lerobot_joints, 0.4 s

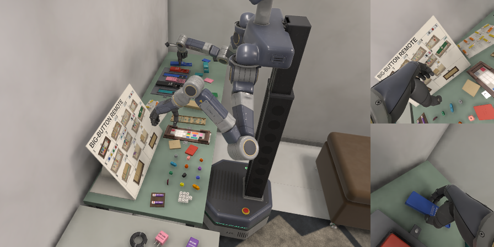R joints 61 50 -55 62 5 -80 69, 518 -595 20, 1 0 -100, 16 -99 0, 35, tips 15 21 124, 24 71 125, 6 71 125, -10 40 63, -21 39 57. L joints 94 51 -61 125 63 -94 5, 389 328 204, 1 0 -100, -99 10 -1, 60, tips 15 -9 124, 21 -84 126, 4 -84 125, -12 -85 122, -28 -87 109. Torso joints 577. Base. Camera 164 1177 915, 13 -76 -63, -98 -19 3
{"right_j1.pos": 60.5, "right_j2.pos": 50.3, "right_j3.pos": -55.0, "right_j4.pos": 62.3, "right_j5.pos": 4.6, "right_j6.pos": -79.6, "right_j7.pos": 68.9, "right_grip.pos": 36, "right_thumb_x.pos": 15.0, "right_thumb_y.pos": 21.5, "right_thumb_z.pos": 124.1, "right_index_x.pos": 23.6, "right_index_y.pos": 70.9, "right_index_z.pos": 125.2, "right_middle_x.pos": 6.4, "right_middle_y.pos": 71.4, "right_middle_z.pos": 125.3, "right_ring_x.pos": -9.7, "right_ring_y.pos": 40.1, "right_ring_z.pos": 63.0, "right_little_x.pos": -21.1, "right_little_y.pos": 39.4, "right_little_z.pos": 56.6, "left_j1.pos": 93.6, "left_j2.pos": 50.6, "left_j3.pos": -61.0, "left_j4.pos": 125.4, "left_j5.pos": 62.7, "left_j6.pos": -94.0, "left_j7.pos": 4.7, "left_grip.pos": 63, "left_thumb_x.pos": 15.2, "left_thumb_y.pos": -9.1, "left_thumb_z.pos": 124.4, "left_index_x.pos": 20.9, "left_index_y.pos": -84.2, "left_index_z.pos": 125.6, "left_middle_x.pos": 4.1, "left_middle_y.pos": -84.2, "left_middle_z.pos": 125.4, "left_ring_x.pos": -12.4, "left_ring_y.pos": -85.1, "left_ring_z.pos": 121.6, "left_little_x.pos": -28.0, "left_little_y.pos": -86.6, "left_little_z.pos": 109.4, "t1.pos": 576.8, "forward.pos": 0.0, "left.pos": 0.0, "turn_left.pos": 0.0}

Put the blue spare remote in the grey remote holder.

{"right_j1.pos": 61.3, "right_j2.pos": 52.3, "right_j3.pos": -54.8, "right_j4.pos": 66.6, "right_j5.pos": 6.3, "right_j6.pos": -84.6, "right_j7.pos": 67.9, "right_grip.pos": 21, "right_thumb_x.pos": 16.2, "right_thumb_y.pos": 38.7, "right_thumb_z.pos": 120.1, "right_index_x.pos": 22.5, "right_index_y.pos": 61.8, "right_index_z.pos": 123.2, "right_middle_x.pos": 6.2, "right_middle_y.pos": 64.9, "right_middle_z.pos": 123.7, "right_ring_x.pos": -9.7, "right_ring_y.pos": 40.1, "right_ring_z.pos": 59.1, "right_little_x.pos": -20.7, "right_little_y.pos": 40.2, "right_little_z.pos": 53.2, "left_j1.pos": 93.7, "left_j2.pos": 50.4, "left_j3.pos": -61.1, "left_j4.pos": 125.5, "left_j5.pos": 62.7, "left_j6.pos": -93.9, "left_j7.pos": 4.5, "left_grip.pos": 63, "left_thumb_x.pos": 15.3, "left_thumb_y.pos": -8.9, "left_thumb_z.pos": 124.4, "left_index_x.pos": 20.9, "left_index_y.pos": -84.2, "left_index_z.pos": 125.6, "left_middle_x.pos": 4.1, "left_middle_y.pos": -84.1, "left_middle_z.pos": 125.3, "left_ring_x.pos": -12.4, "left_ring_y.pos": -85.3, "left_ring_z.pos": 121.6, "left_little_x.pos": -28.0, "left_little_y.pos": -86.6, "left_little_z.pos": 109.4, "t1.pos": 577.2, "forward.pos": -0.1, "left.pos": 0.0, "turn_left.pos": 0.0}
